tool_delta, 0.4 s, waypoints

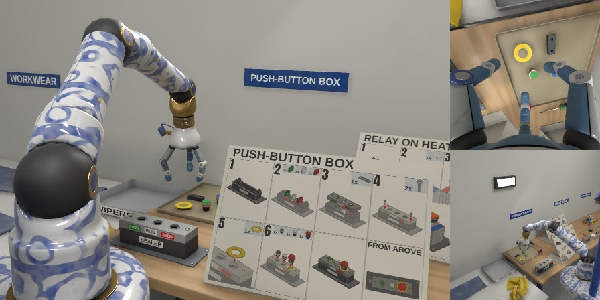R -104 348 1156, 4 99 14, 91 -9 40, 78, tips 0 -54 147, 38 22 146, -38 22 146. Base. Camera 468, 1 23 97, 100 -3 0

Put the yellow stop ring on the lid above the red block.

R511491558510488495484t500508500i493496500m507496500 B500500500
